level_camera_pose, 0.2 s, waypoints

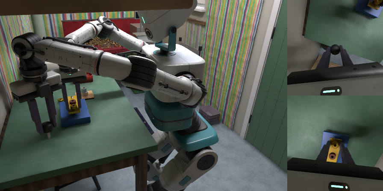R -294 482 835, 0 100 0, -91 0 -41, 38. L -303 417 592, 0 100 0, 65 0 76, 35. Base. Camera 561, 0 46 89, 100 -1 0
R427620459500600500409500459038 L424604398500600500565500576035 B500500500

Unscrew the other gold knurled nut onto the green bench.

R427620459500600500401500488038 L424604398500600500565500576024
